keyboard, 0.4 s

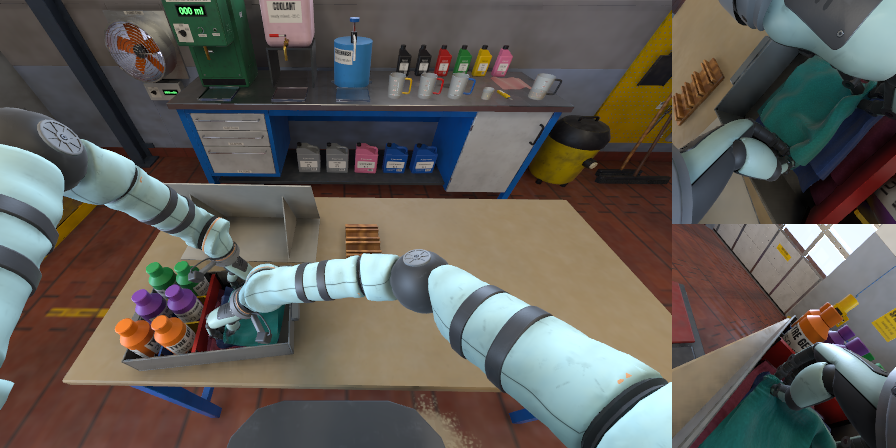R -251 602 225, -13 99 -2, -99 -13 -10, 0, tips 14 36 103, 20 48 105, 4 49 104. L -263 602 343, -47 88 -5, -88 -47 -9, 0, tips 14 -42 102, 18 -50 107, 4 -37 99. Base. Head 0 45. Camera 1502, 0 72 69, 100 0 0

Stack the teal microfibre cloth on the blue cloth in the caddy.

R> z27 thumb -1 -18 3 index 1 11 2 middle 0 7 1 L> z30 thumb 0 20 3 index 0 -16 1 middle -1 -12 2
